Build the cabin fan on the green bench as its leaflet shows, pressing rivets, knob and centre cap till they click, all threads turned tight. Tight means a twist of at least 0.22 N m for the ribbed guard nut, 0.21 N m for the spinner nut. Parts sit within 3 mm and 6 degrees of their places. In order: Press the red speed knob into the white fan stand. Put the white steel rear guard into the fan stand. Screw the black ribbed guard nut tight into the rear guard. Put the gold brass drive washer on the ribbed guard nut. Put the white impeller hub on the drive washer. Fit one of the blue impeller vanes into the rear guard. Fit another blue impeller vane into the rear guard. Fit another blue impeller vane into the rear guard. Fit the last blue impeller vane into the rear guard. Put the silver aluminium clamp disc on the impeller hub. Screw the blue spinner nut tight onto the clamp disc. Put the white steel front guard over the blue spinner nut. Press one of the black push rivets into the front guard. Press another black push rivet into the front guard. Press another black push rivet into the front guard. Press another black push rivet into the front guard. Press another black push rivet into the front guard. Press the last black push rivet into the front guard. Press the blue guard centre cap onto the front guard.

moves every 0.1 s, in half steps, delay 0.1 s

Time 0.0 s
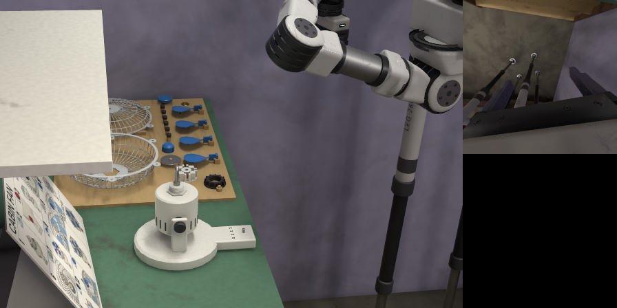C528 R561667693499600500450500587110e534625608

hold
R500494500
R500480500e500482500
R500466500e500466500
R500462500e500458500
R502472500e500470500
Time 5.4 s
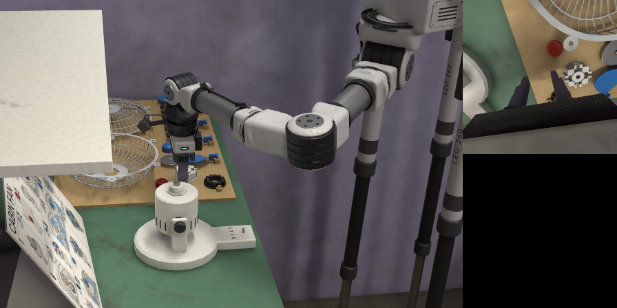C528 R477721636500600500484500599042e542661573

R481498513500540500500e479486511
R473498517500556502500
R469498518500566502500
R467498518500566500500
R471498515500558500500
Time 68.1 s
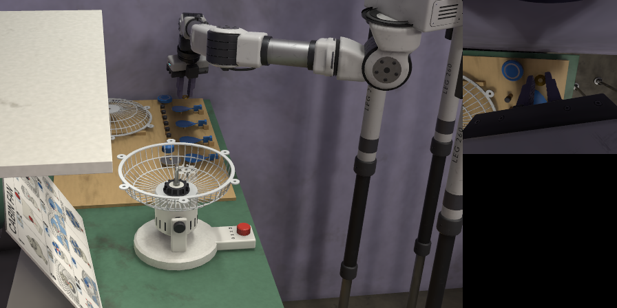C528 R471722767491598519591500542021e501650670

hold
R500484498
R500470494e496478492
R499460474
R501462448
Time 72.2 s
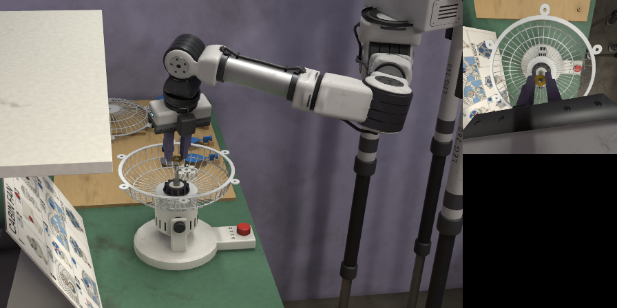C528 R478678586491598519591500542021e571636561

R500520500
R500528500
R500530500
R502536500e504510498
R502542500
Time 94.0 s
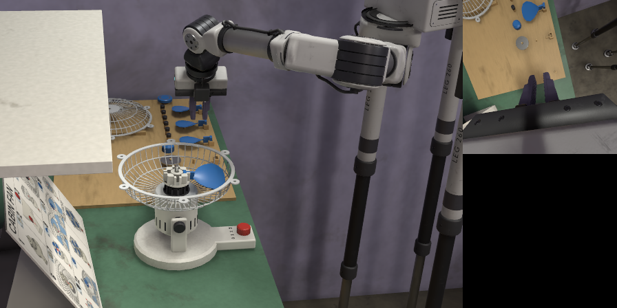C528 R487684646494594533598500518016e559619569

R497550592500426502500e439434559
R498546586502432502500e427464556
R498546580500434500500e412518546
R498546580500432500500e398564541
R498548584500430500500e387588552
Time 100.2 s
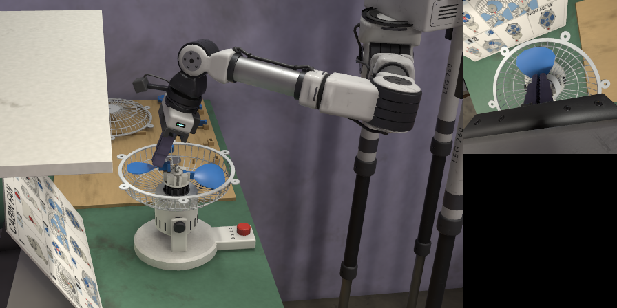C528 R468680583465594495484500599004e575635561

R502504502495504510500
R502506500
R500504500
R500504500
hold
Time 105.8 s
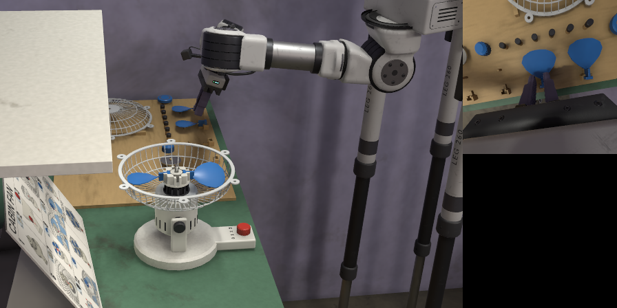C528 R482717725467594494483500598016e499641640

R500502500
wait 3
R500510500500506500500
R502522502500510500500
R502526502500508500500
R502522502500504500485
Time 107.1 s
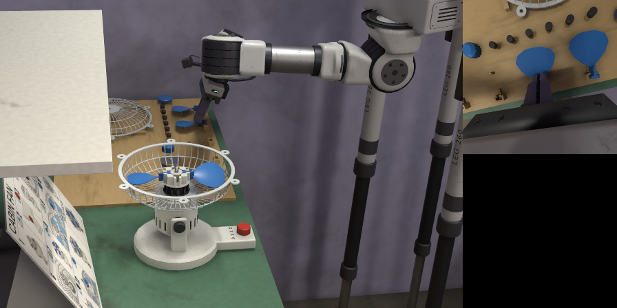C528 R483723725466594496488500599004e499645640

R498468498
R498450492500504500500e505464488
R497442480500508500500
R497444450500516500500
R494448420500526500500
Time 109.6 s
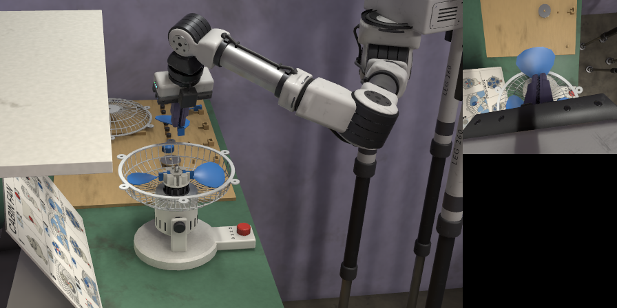C528 R477671605490594533596500529004e566644562

R499528446498518500500
R499544472498510500500
R499542490
R500530498
R500516500
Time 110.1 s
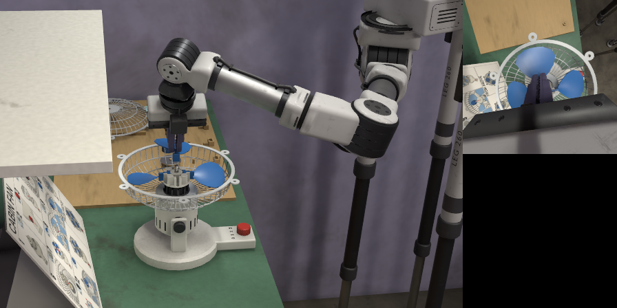C528 R476679595494594534598500518004e566649562

hold
hold
hold
R500500500502502500500
R500504500504502498500
R500508500504502498500
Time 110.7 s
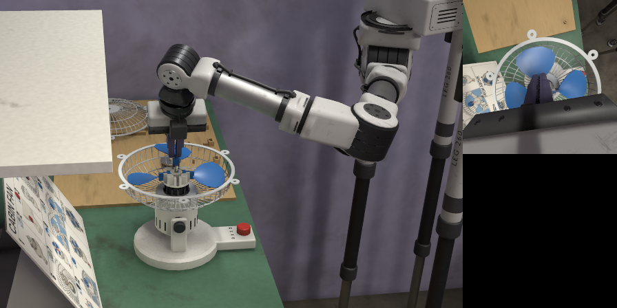C528 R477680595494594534598500517004e566649562

R500508500
hold
R500502500
R500502498
R500502498
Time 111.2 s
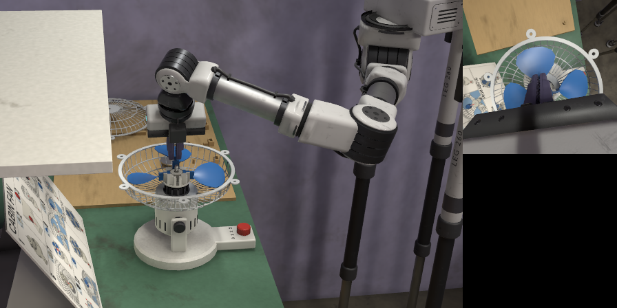C528 R476682595495593536599499516004e566651562

R500504498
R500506500
R500510502
R500510502
R500510500
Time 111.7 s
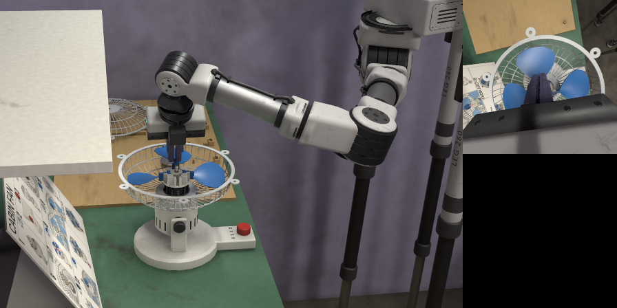C528 R476683595495593536599499516004e566652562

R500510500
R500510500
R500508500
R498506500
hold
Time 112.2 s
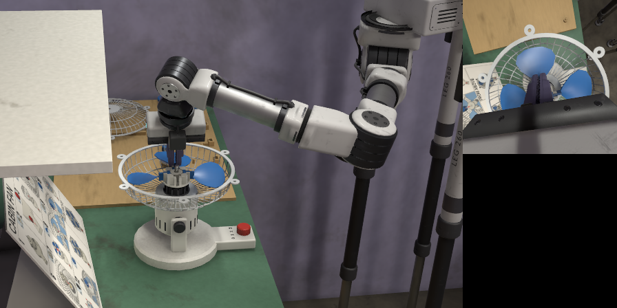C528 R476686595495593536599499516004e566653562

R500502500
hold
hold
hold
R500502500500500500512
Re500494500
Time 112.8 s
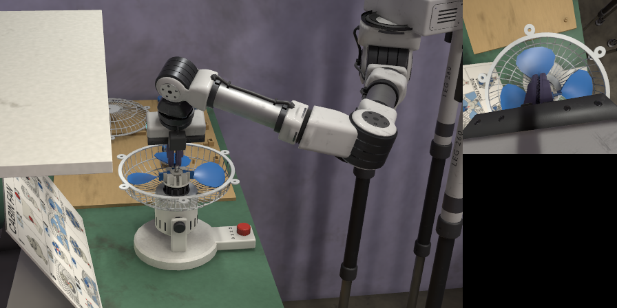C528 R476686594495593536599499516004e566653562

hold
hold
hold
hold
R500490500
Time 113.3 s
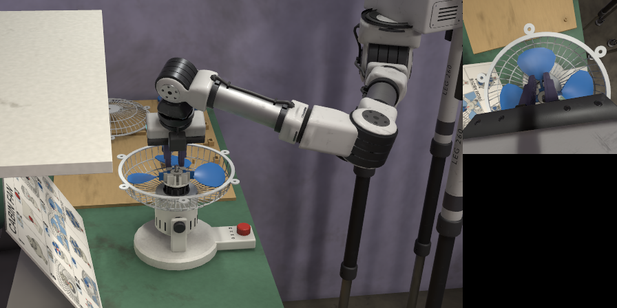C528 R476686594495593536599499516016e566653562

R500474500
R500456502500498500500
R500442504
R499448522500494500500e494468502
R497470550500486500500e496476502
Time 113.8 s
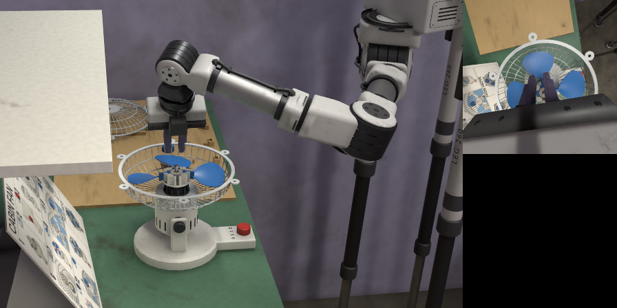C528 R476675596494593536598499519016e565647562

R498488582500476500500e496484502
R498496610500468500500e490488503
R498500624500464500500e484480505
R499510628500464500500
R499516628500464500500
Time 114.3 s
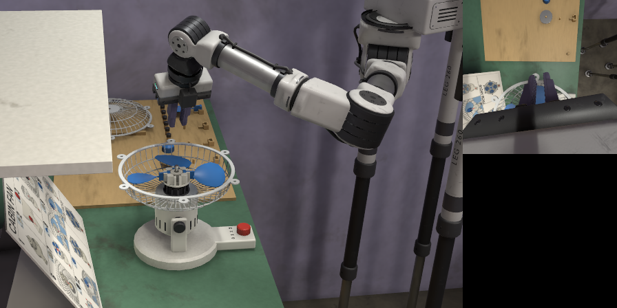C528 R476674621486594533591499542016e563644563

R499522628500464500500e451478520
R498528624500464500500e447468523
R500536622500464500500
R500540622500464500500
R500540622500464502500
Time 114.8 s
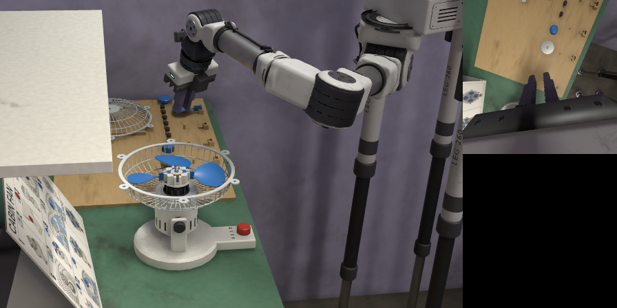C528 R476682653477594526573499569016e550637568

R500540622500464500500e407474565
R500538622500464500500e402474579
R500540622500464500500e399482593
R500540620500464500500e403492603
R500540620500464500500e408498611
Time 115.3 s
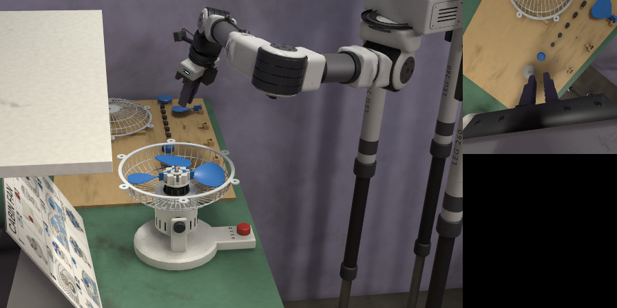C528 R476693688469594516544500590016e521631593

R502540620500464500500e416504622
R502540620500464500500
R502542620498464500500
R504542618498464500500e449522644
R504540618500466502500e463524644
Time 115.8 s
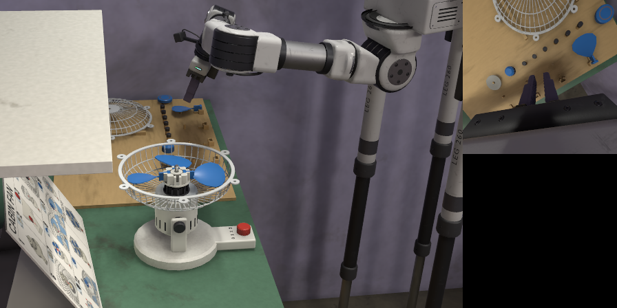C528 R477703716466594505517500599016e505634620

R502538616500466502500e475530639
R502538612500468500500e487530636
R503536596500472500500
R502534576500478502500
R499528550502484502500
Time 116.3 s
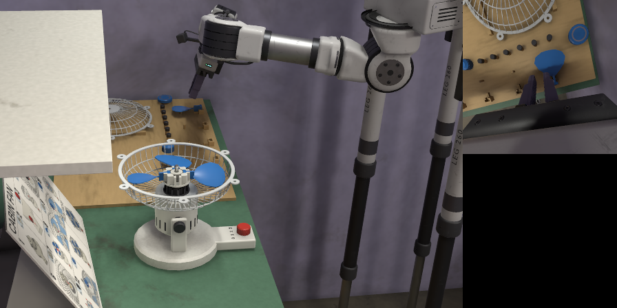C528 R478713745466594495488501599016e499641656

R501526524
R500520506
R500510500500500500500
hold
hold
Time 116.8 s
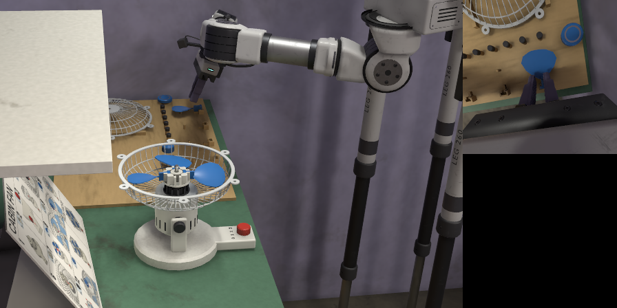C528 R478717749466594494483500599016e500645664

R500512500500506500500
R500522502500510500500
R500528502
R500522502500504500485e500508500
R500514500e500502500
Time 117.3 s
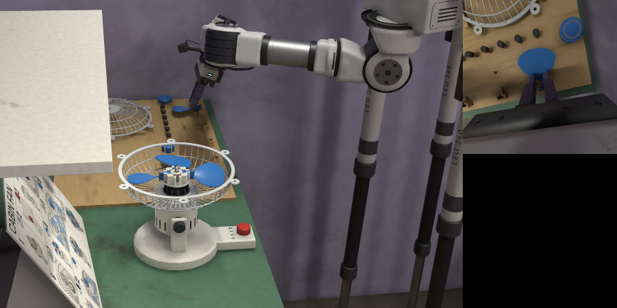C528 R478722750466594495487500599016e500648664

Re500498500
hold
hold
hold
R500498500
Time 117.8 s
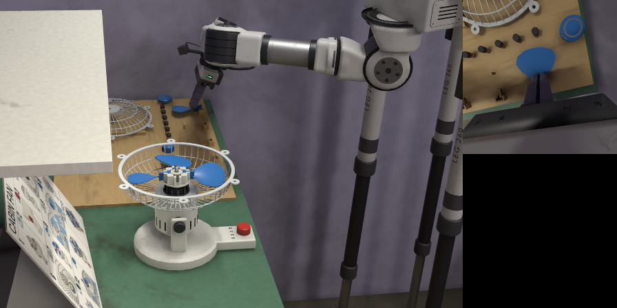C528 R478723750465594496488500599004e500648665

R500484500
R500466500
R499450490500496500500
R499444472500492500500e498466470
R499448438500484498500e497462446
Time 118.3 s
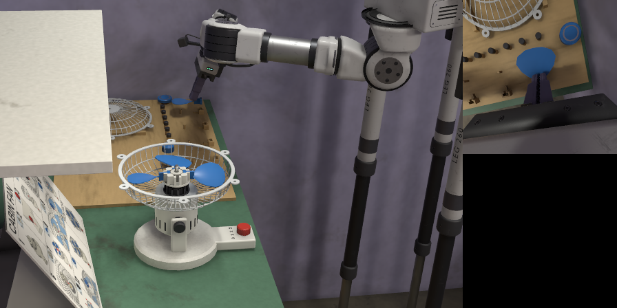C528 R478715748466594495486500599004e500645663

R501454406500474498500e498464422
R500456384500468500500e501468404
R500454374500466500500e507468396
R501454372500466500500e515466395
R501456372498466498500e523464393
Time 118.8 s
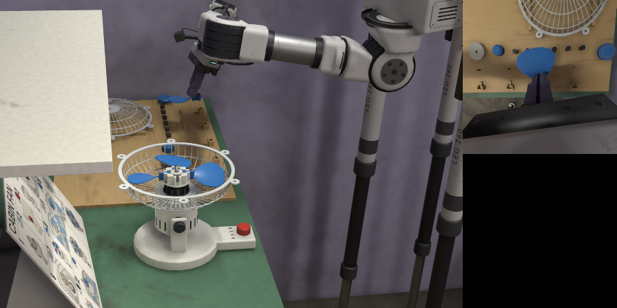C528 R478702718468594487460499592004e501634637

R501454372498464498500e529466397
R501454372498464500500e535472398
R501454370500466500500e545470398
R503456370500466498500e551474402
R503454370498464498500e557472407
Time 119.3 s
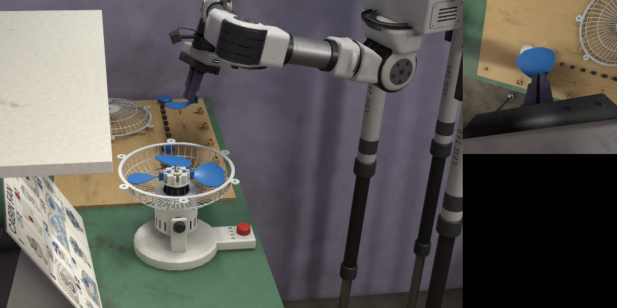C528 R478691688473594479437499578004e508628615

R503454372498464500500e563474411
R501454372500466500500e570476413
R503456372500466500500e574480420
R503456372498466500500e576480428
R503456372498466500500e575482438
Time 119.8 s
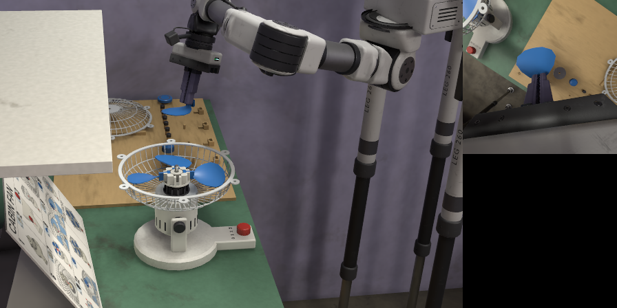C528 R479678652482594471415500552004e529620588

R503462372500464500500e577486442
R503470370500464500500e575492448
R503480368498464500500e572496454
R503488366498464498500e566500461
R505494366498464500500e564504465
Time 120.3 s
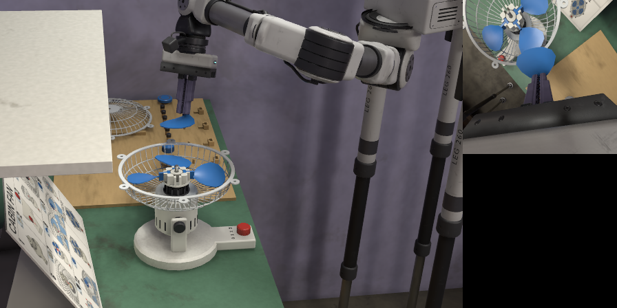C528 R479671618493594467402500522004e548619574

R505498368500464500500e558506471
R505502370500466500500e549508476
R503502372498466500500e541508480
R504502386498468500500e531506486
R503508406498474500500e523508489
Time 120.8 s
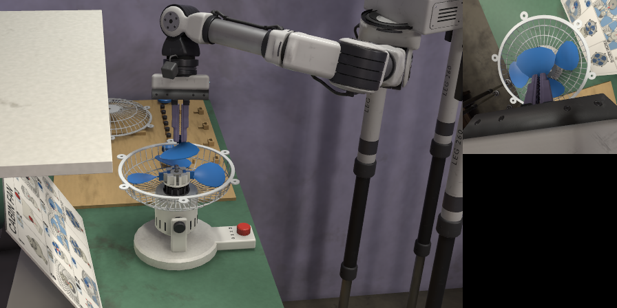C528 R480671585503594466400500491004e560621568

R501526436498484500500e510514493
R502544464498490500500
R501542486
R500530498
R500514502
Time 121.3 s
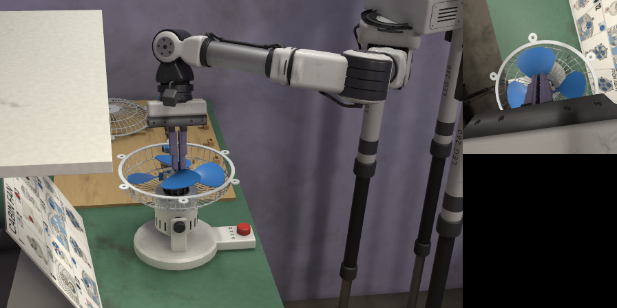C528 R480679575506594466402500482004e562625566

R500506502
hold
hold
hold
R498500500498502500500
R498504500492506498500
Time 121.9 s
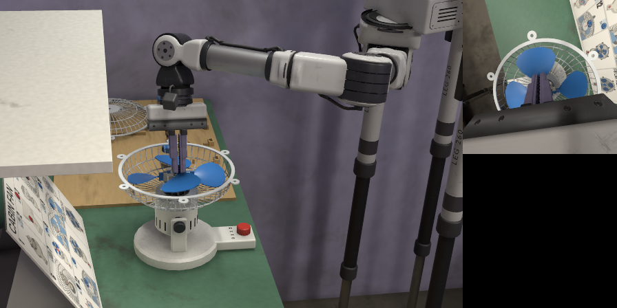C528 R480680575506594466402500483004e561626566

R498506502490508495500
R500506502
R500504500498502500500
R500502500
R500502502
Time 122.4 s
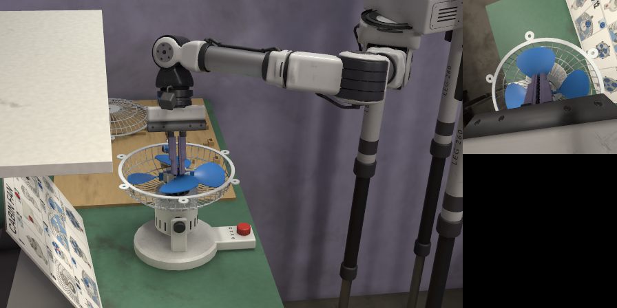C528 R480681576506592461401501486004e560625567

hold
R500504502
R500506500
R500510500
R500510500500498500500
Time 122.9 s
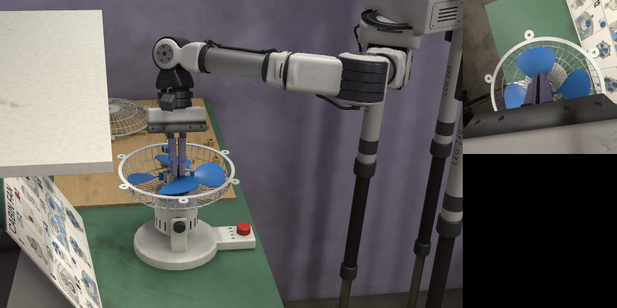C528 R479683576506592461401501486004e560626566

R500510500
R502510500500496500500
R502510500
R500508500500498500500
R500506500
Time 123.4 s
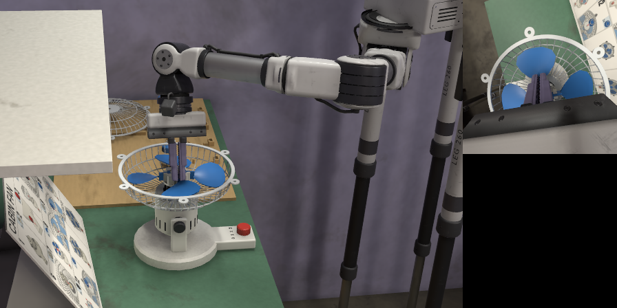C528 R480685576507592461401501484004e560627566

R500502500
hold
hold
R500500500500500500512
hold
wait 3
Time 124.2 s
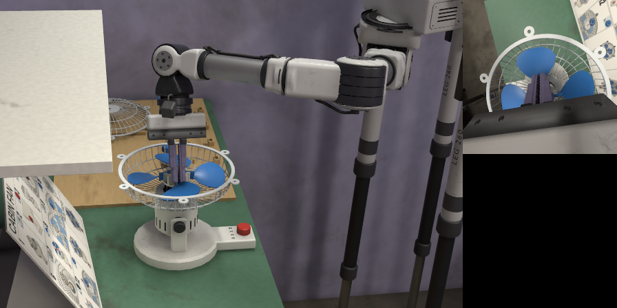C528 R480686576507592461401501484014e560628566

hold
R500490500e498488504
R500474500e500480506
R500458502e502476506
R500444506e500474508
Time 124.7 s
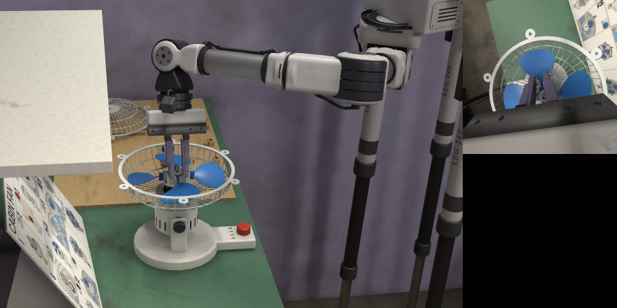C528 R480682576507592461401501484016e560626567

R497450524502506500506e498476508
R491472554506512500500e490490507
R486492585510520501513e478500509
R482500613514526501500e467506510
R481500629516530501507e457508514
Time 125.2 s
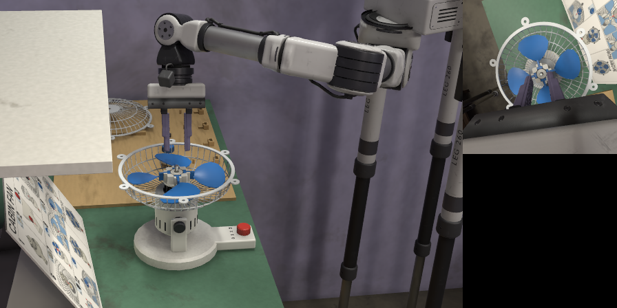C528 R477674593502594467400501497029e556622569

R481502633518530501500e449512519
R481512633518530499507e443516523
R481526629516530497500e437524527
R484542623514528497505e437534527
R486562617514526497500e438540529
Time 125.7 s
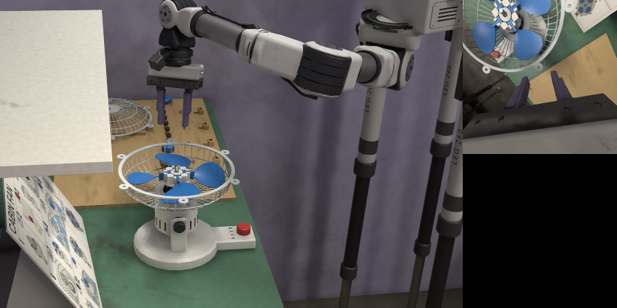C528 R473677623496598479402501522048e544625574

R486576609514526497506e440544531
R487582603514524497500
R489586600512522497505
R491588600512522497500
R491586596512522497505e450554543
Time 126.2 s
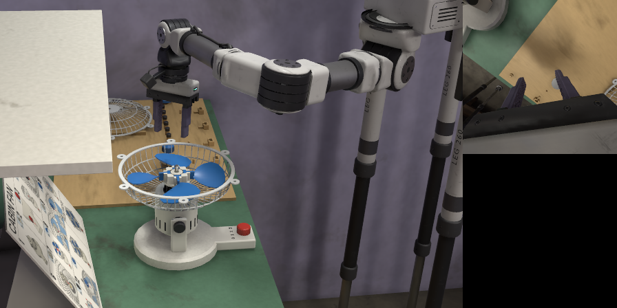C528 R470698651497600491410501543059e528637583

R489580592510522497500
R492572580508520496500
R495562564506516496500
R496550540506508498500
R497536520504504500500
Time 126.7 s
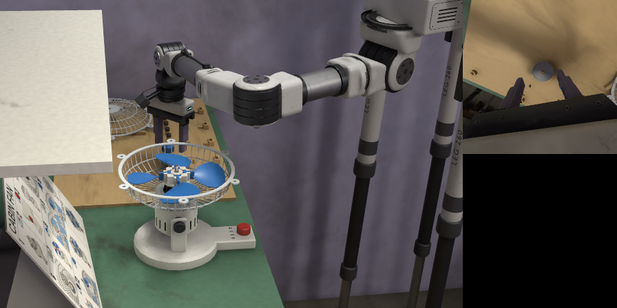C528 R468718672500600499418500558064e516653596

R500520506502502500503
hold
hold
hold
R500500500
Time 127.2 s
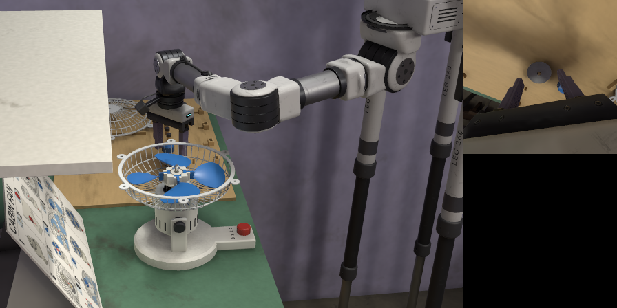C528 R468721673500600500419500558067e516654597

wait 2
R500514498e500498500
R500526498
R500528498
R500522498498500500476
R500512498
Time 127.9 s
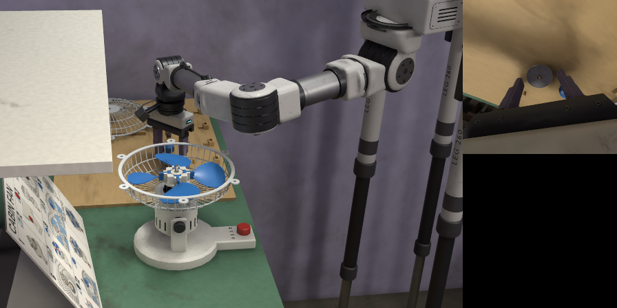C528 R468725673500600500419500558067e516655597

R500504500
hold
hold
hold
hold
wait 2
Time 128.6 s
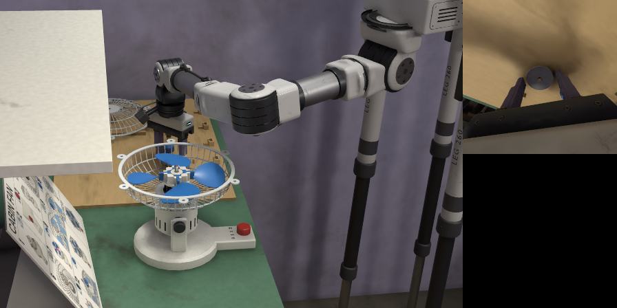C528 R468726673500600499419500558053e515656597

hold
R500498500
R500484500
R500466498
R501444488
R503428472e515460477
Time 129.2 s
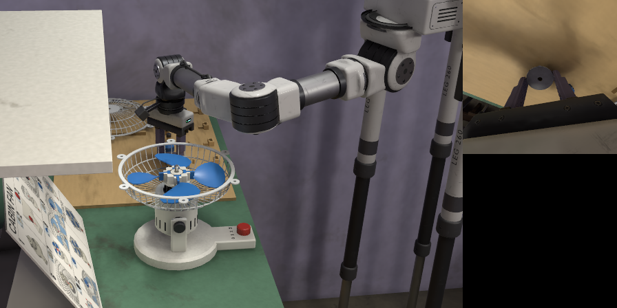C528 R468723672500600499419500558051e516655597

R505418446
R508416420
R511414408502498498500e557456441
R511414404e561456443
R511414404e561456451
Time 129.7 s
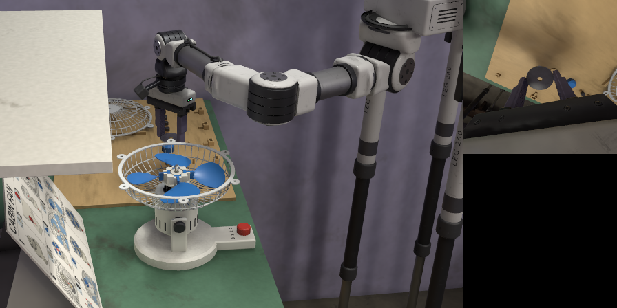C528 R470700655500600500418500558051e528642582

R511418404e560460457
R511420400
R513426397
R514442389
R514458381e568486465
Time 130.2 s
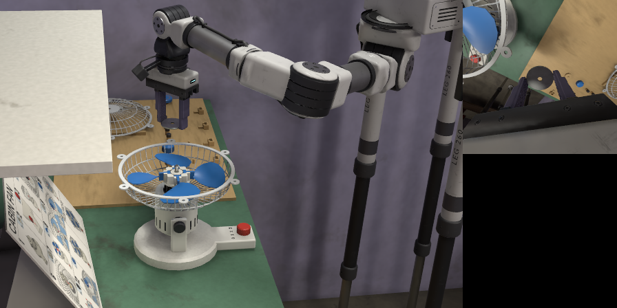C528 R473681632500600500418500558051e541635574

R514476377e568494467
R516488375e564502471
R514498381e559508475
R514502389e551508481
R511510408e539510486
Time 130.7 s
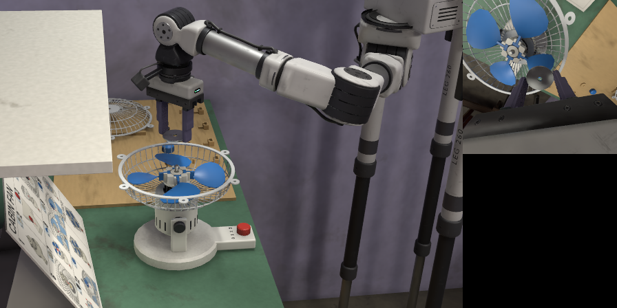C528 R477675597500600500418500558051e560635564

R509516432e529512489
R504522464e512512495
R501522488
R500514500
hold
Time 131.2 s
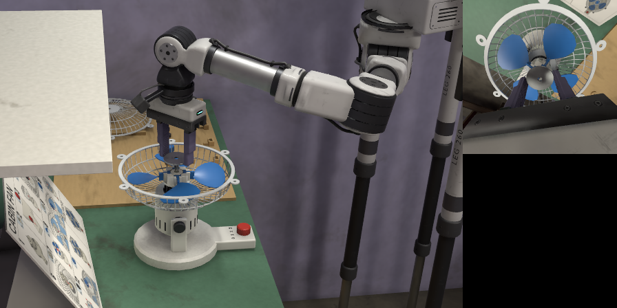C528 R478679585500600500418500558051e564637563

hold
R500508500
R500516500
R500522500
R500522500
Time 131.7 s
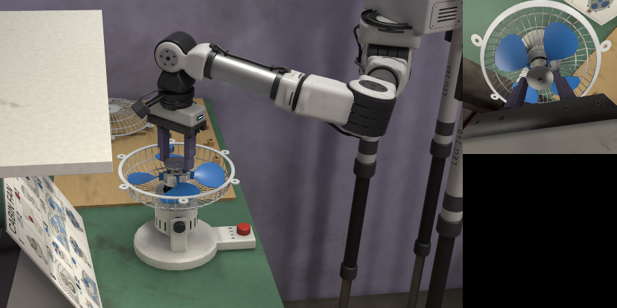C528 R478682585500600500418501558051e564639563

R500520502
R500518502
hold
R500504500
hold
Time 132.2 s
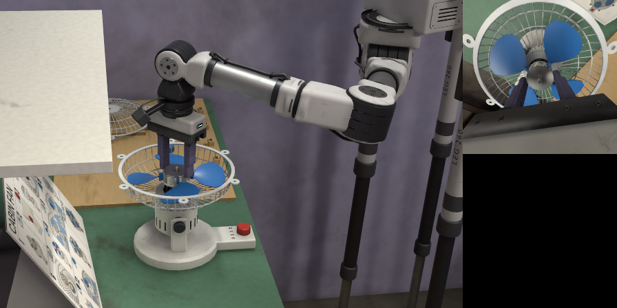C528 R478685585500600500418500558051e564641562

hold
R500500500
hold
hold
hold
R500500500500500500513
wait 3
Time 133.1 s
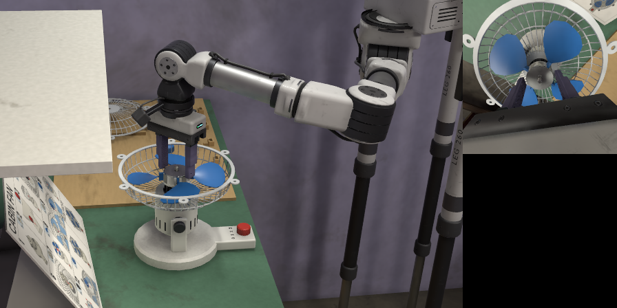C528 R478685585500600500418500558064e564641562

R500496500
R500484500
R500466500
R498450504e498472504
R497450516500498500500e494456508
